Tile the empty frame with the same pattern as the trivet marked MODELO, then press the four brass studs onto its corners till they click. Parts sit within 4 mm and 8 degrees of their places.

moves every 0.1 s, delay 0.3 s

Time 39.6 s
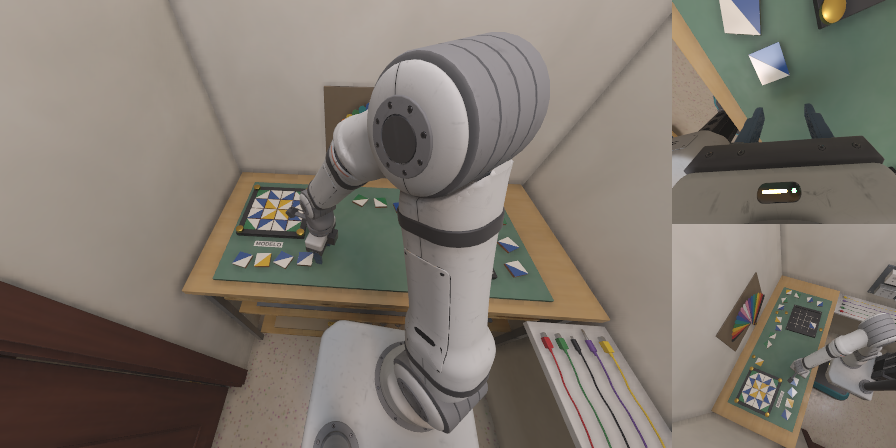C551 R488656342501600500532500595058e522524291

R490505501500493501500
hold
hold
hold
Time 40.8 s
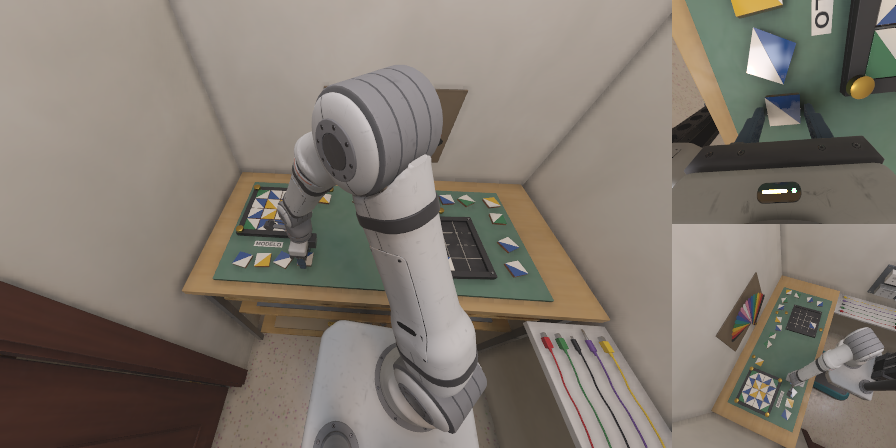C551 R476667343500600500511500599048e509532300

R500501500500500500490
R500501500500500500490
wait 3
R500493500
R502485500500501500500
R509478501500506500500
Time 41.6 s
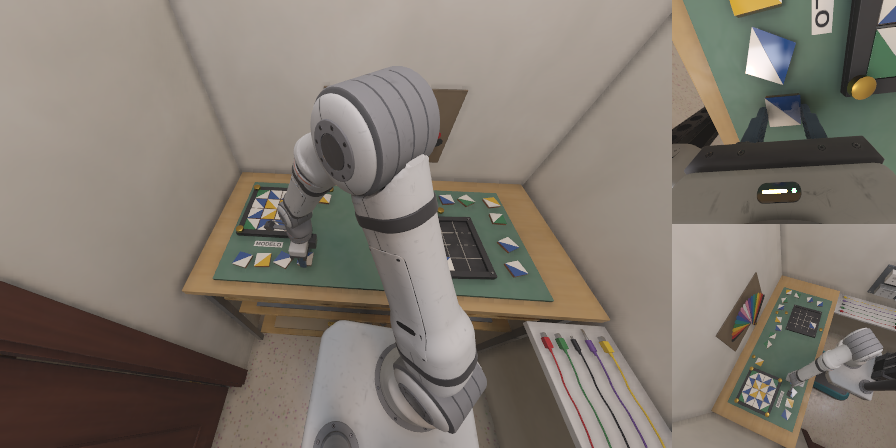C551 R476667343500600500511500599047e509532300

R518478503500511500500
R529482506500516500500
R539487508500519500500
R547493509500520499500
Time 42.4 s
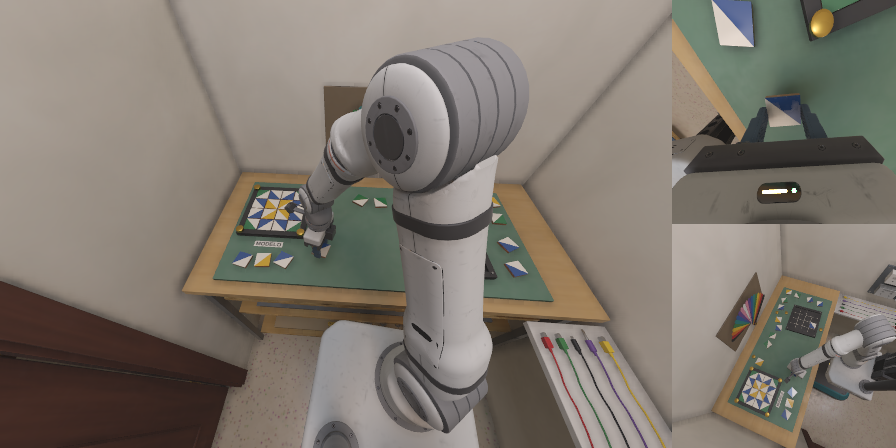C551 R494656346500600500542501591047e524525294

R552500511501520499500
R552500511500520499500
R552500511500519499500
R552500511500519499500
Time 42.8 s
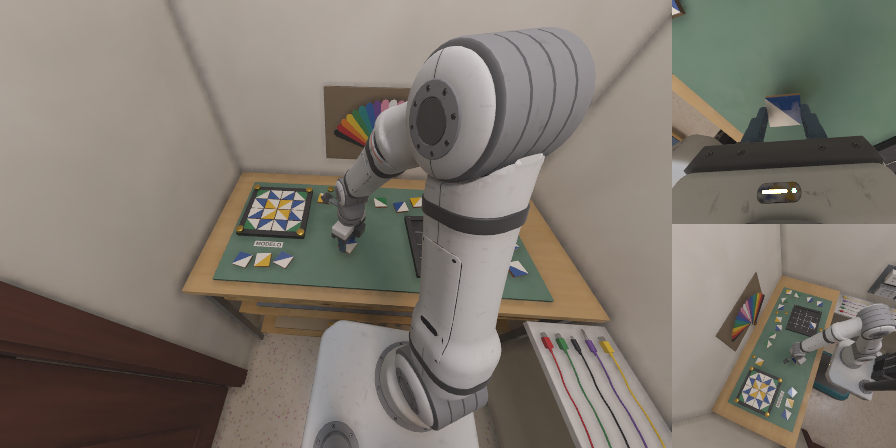C551 R516656350499600499565501576047e533524295

R552500510500520499500
R551500510500520499500
R552500511500520499500
R552499512501519499500
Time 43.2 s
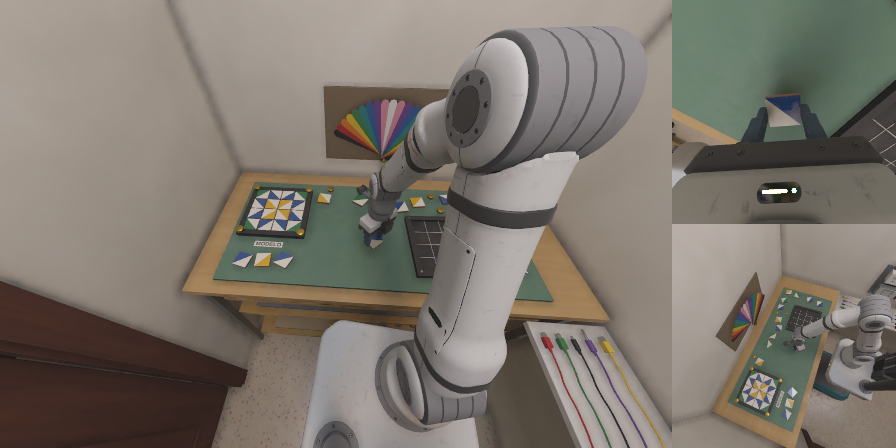C551 R537656355499600500584501555047e542524297

R551500511500519499500
R548501510500520499500
R544503509500520500500
R534505507500518500500
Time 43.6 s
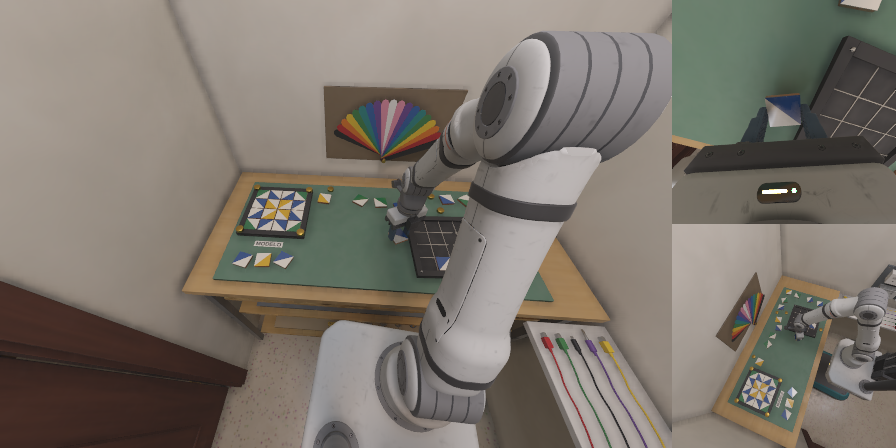C551 R559656358500600500596500529047e550526299

R524507505500516499500
R513509503500511499500
R505508502
R501505500501502500500
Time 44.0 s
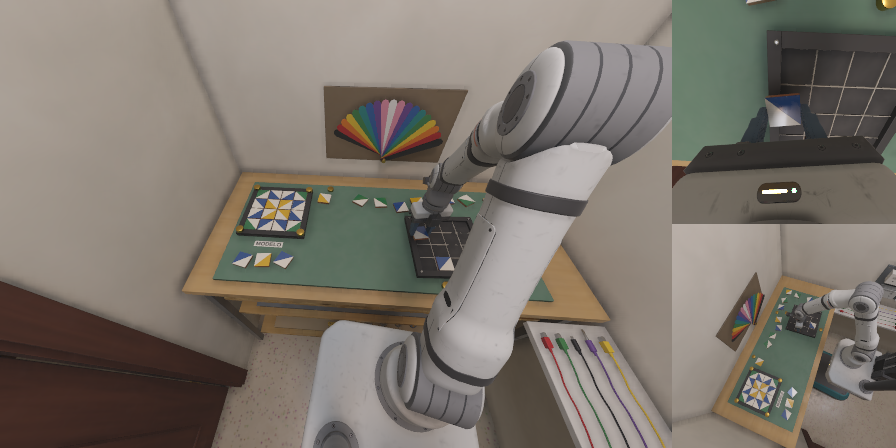C551 R574657361499600500600501506047e556528302

hold
R500500500500500500500
hold
hold
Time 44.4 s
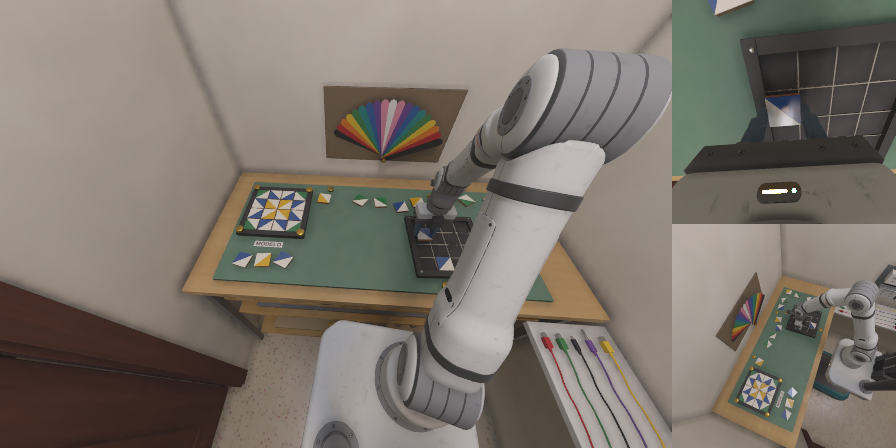C551 R578661362500600500600500495047e558529305

R500502499
R499505499
R499507499
R500507500
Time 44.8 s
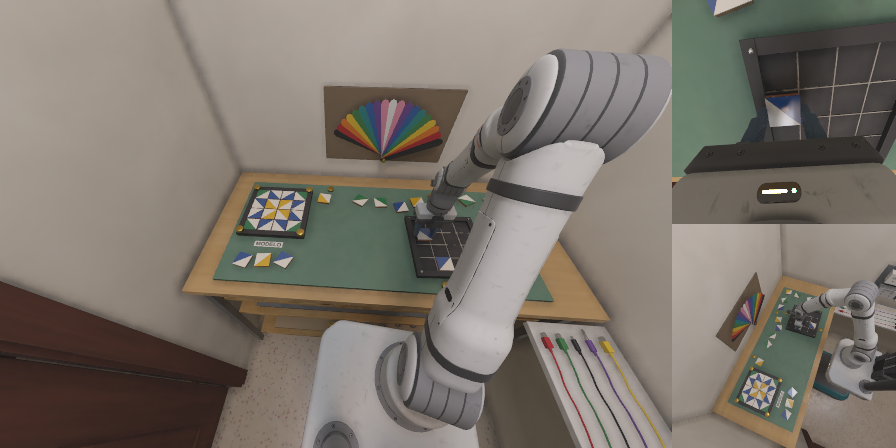C551 R578661362500600500600500495047e558530305

R500505500
R500503500500500500511
hold
hold
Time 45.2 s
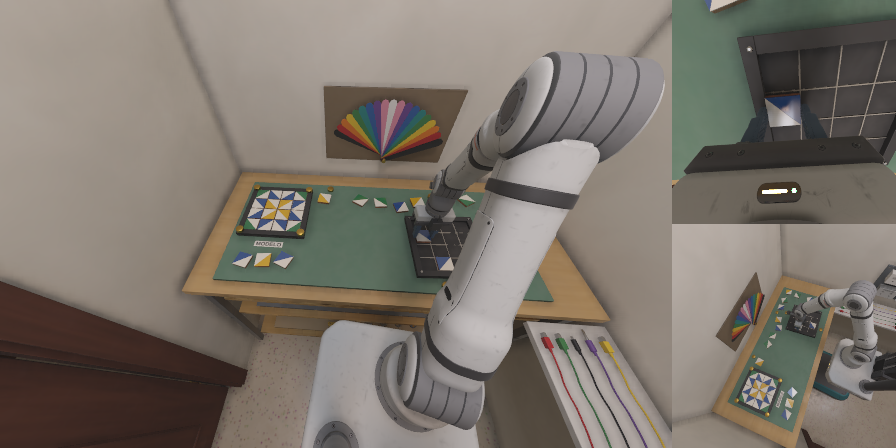C551 R577664362500600500600500495047e559531307

hold
hold
hold
hold
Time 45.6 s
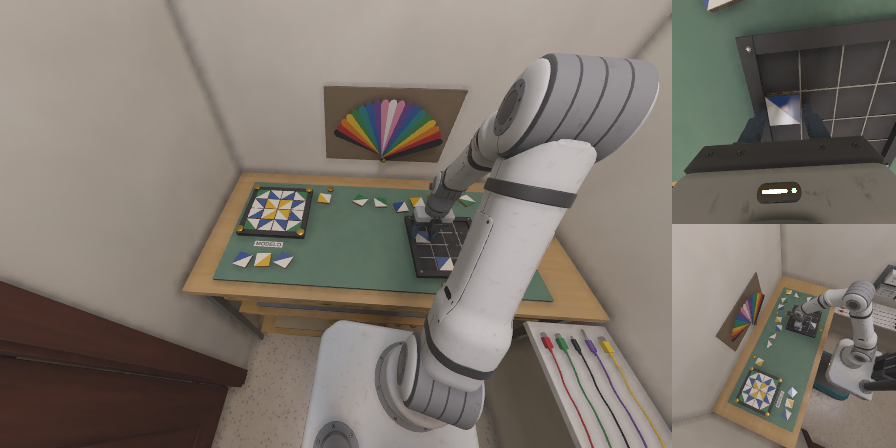C551 R577664362500600500600500495057e559531307

hold
R499492500
R496484502
R485480508500501500500
R474482515
R462490522500502500500
R455496526500502500500
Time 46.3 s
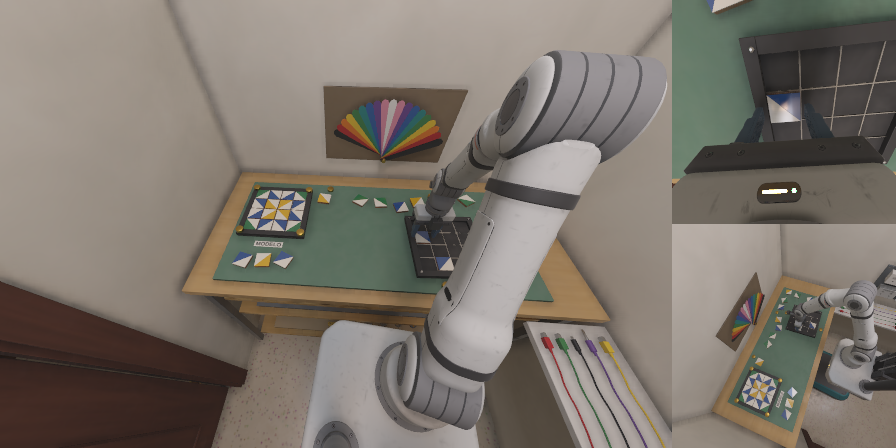C551 R576660363500600500600500495058e557529305

R452500527500503500500
R452500527
R452499527500503501500
R451500527500503501500
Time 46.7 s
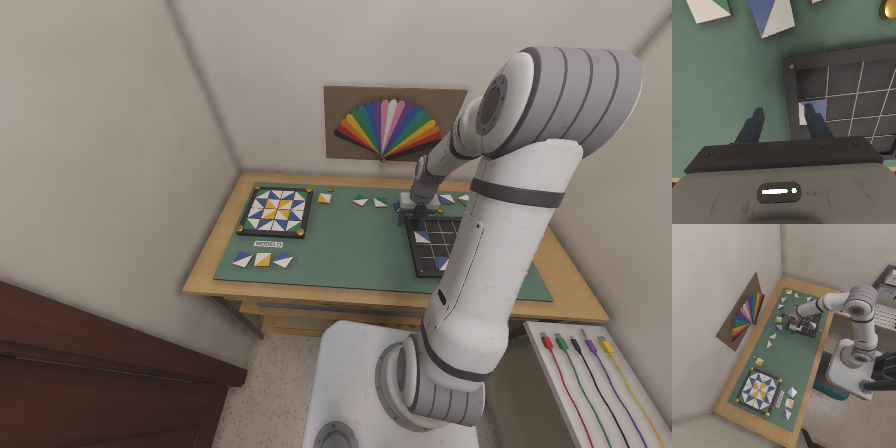C551 R560656372500600500600500492058e549530308

R451500528
R452500528501502500500
R452500527501503500500
R452500527
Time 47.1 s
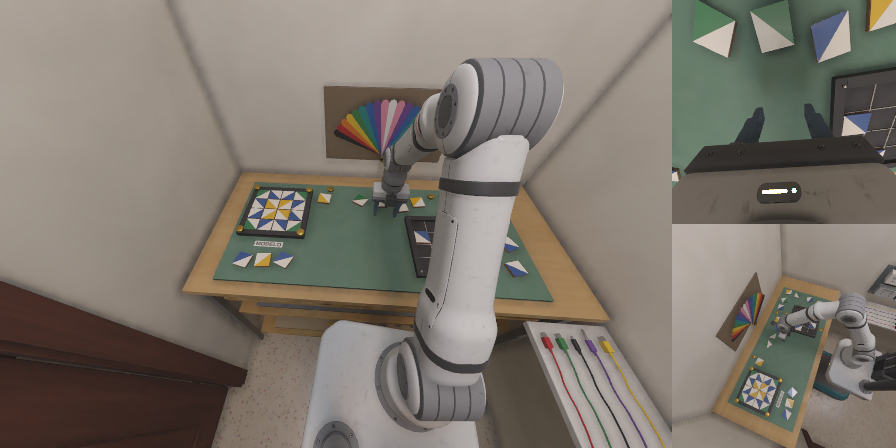C551 R543656382500600499599500488058e542533314

R452500527500502501500
R452499528500503501500
R451500528
R452500527501502500500
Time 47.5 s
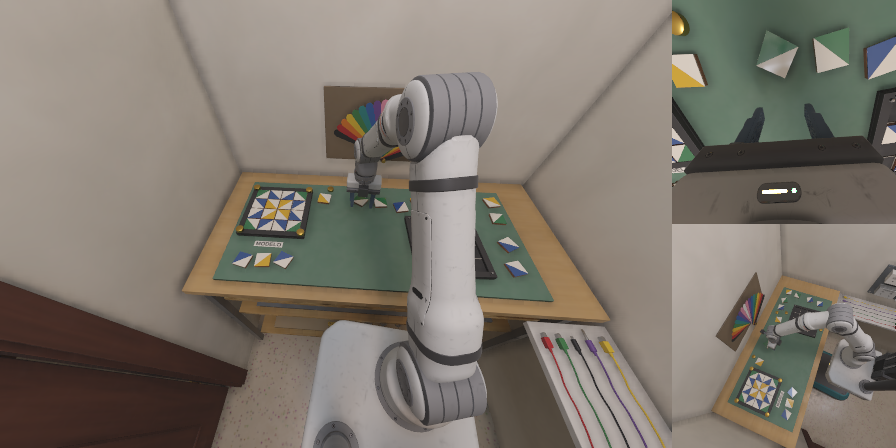C551 R523657393501600500599499485058e533539321

R456503524501502500500
R462505521500502501500
R472507516500502501500
R483507511
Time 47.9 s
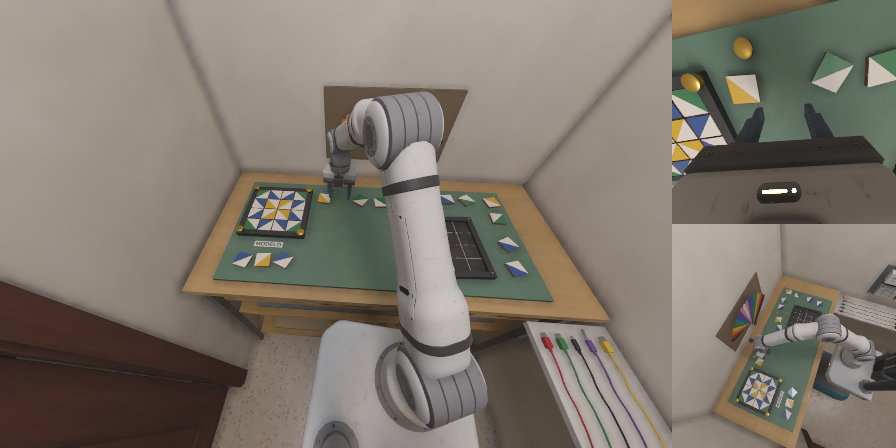C551 R503657405500600500598500482058e523548328

R492504505
hold
hold
hold
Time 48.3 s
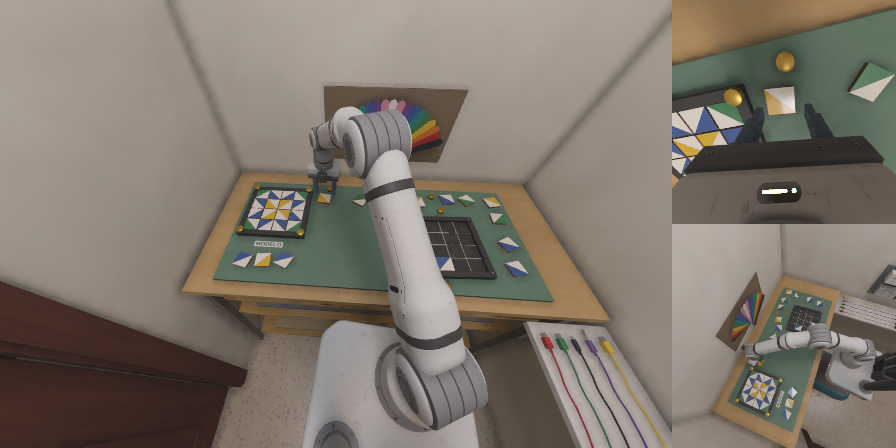C551 R491659412500600500598500479058e517557334

hold
R500511500
R500520500
R500521500
R500513500500500500460
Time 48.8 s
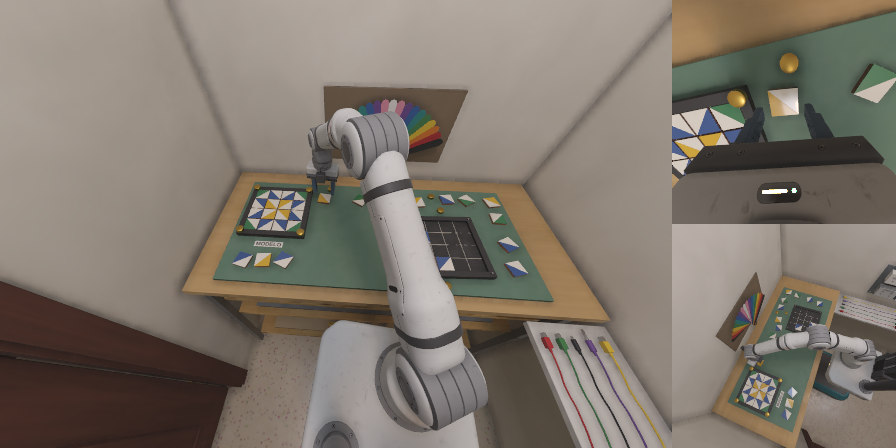C551 R491660412500600500598500480058e517557334

R500507500500500500460
R500503500500500500460
R500501500500500500460
R500500500500500500490
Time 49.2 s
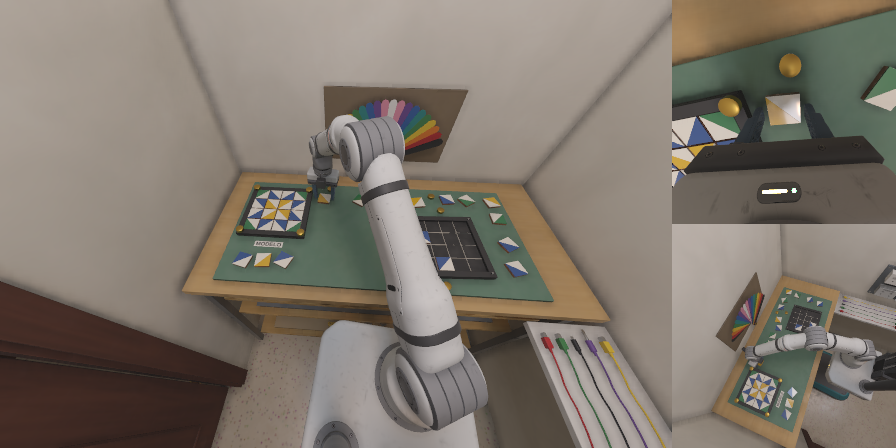C551 R491667413500600500598500479055e516560336

R500500500500500500490
R500500500500500500490
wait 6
R501493499
R502485499
R509478496
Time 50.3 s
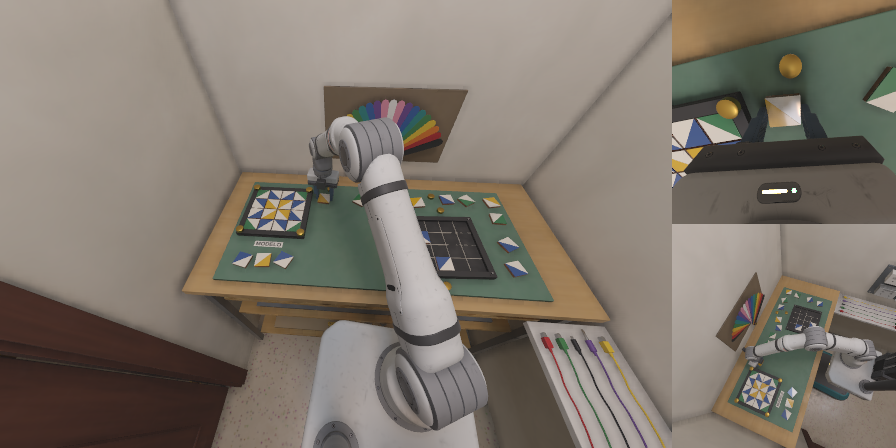C551 R490668413500600500598500479047e516560336

R517478491500499500500
R529482485
R539486480500498500500
R547492477500498500500
